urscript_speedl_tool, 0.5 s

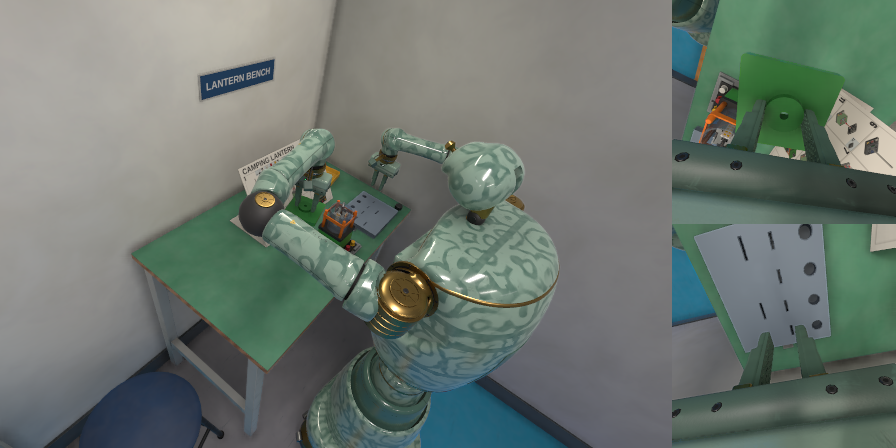R 330 778 1103, 0 100 0, -82 0 57, 26. L 44 667 783, 0 100 -1, -95 0 32, 41. Base. Camera 923, 14 67 73, 98 -20 0

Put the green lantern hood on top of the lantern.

speedl(in_tool([0.000, 0.000, 0.000, 0.00, 0.00, 0.00]), a=5) # right
rq_move(195) # right
speedl(in_tool([-0.191, -0.127, 0.005, 0.00, -0.01, 0.40]), a=5) # left
rq_move(174) # left
set_base([0.000, 0.000, 0.000])
